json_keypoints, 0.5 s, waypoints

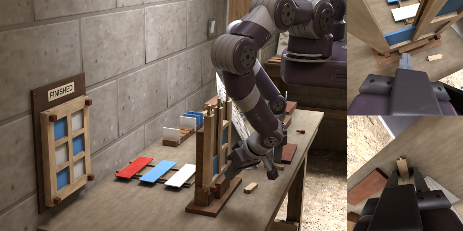R 195 -130 15, -1 0 -100, 40 92 -1, 44. L 251 241 101, 56 -32 -76, -50 -87 0, 0. Base. Camera -145 1703 710, 35 -89 -27, -93 -37 1
{"right": {"points": [196.1, -129.8, 134.7, 181.9, -159.2, 14.9, 207.6, -100.8, 14.5]}, "left": {"points": [183.4, 278.9, 192.4, 246.1, 232.0, 100.9, 256.0, 249.4, 101.0]}, "base": [0.0, 0.0, 0.000]}

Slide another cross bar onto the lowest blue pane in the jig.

{"right": {"points": [196.0, -130.0, 134.9, 187.3, -146.7, 15.0, 201.9, -113.6, 14.8]}, "left": {"points": [183.2, 278.7, 192.5, 245.9, 231.8, 101.0, 255.9, 249.2, 101.1]}, "base": [-0.1, 0.2, 0.000]}
